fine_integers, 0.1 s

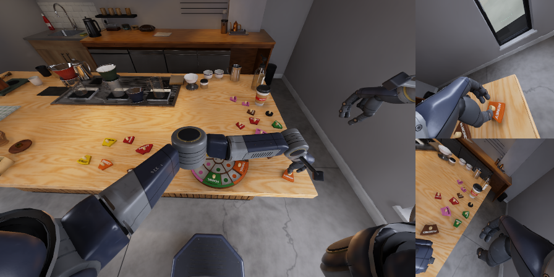R 484 -464 1221, 0 0 -100, 100 0 0, 20, tips 15 29 124, 24 64 125, 6 64 125, -10 40 66, -21 39 60. L 402 -353 1002, 0 0 -100, -34 94 0, 21, tips 15 -29 125, 24 -65 126, 6 -65 126, -10 -41 66, -21 -39 59. Base. Camera 111 -1 1531, 65 2 -76, 3 -100 0
48371,-46395,122096,-22199,-22202,5,2019,1500,2909,12404,2363,6427,12526,594,6429,12502,-1003,4016,6635,-2150,3929,5972,40170,-35304,100157,5415,-30914,22,2121,1533,-2853,12468,2397,-6485,12554,607,-6462,12563,-979,-4063,6563,-2125,-3890,5925,0,0,0

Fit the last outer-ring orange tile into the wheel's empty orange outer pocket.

48388,-46362,122095,-22210,-22211,15,2008,1513,2904,12402,2360,6420,12497,591,6439,12502,-1011,4093,6604,-2127,3931,5984,40383,-35236,99239,5423,-30912,36,2134,1522,-2781,12476,2395,-6489,12552,605,-6467,12561,-981,-4064,6569,-2101,-3891,5933,-5,-11,1
